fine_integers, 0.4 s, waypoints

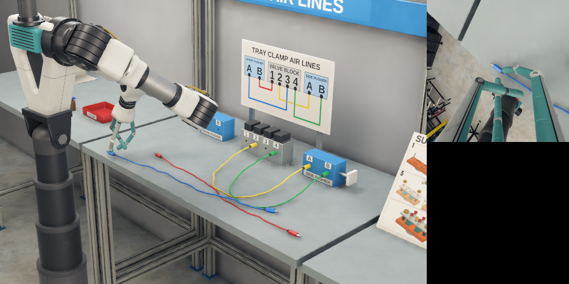R 362 130 38, 0 42 -91, -1 -91 -42, 46, tips 0 53 154, 16 9 199, -15 9 199. Base. Camera -1097 -1633 980, 70 61 -38, 66 -75 0
36244,13010,3814,-27059,77,18,4639,0,5302,15414,1553,924,19922,-1536,879,19948,0,0,0

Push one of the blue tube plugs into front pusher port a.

36376,13149,1459,-27059,81,18,4628,0,5307,15404,1529,900,19912,-1589,914,19878,3,-2,3
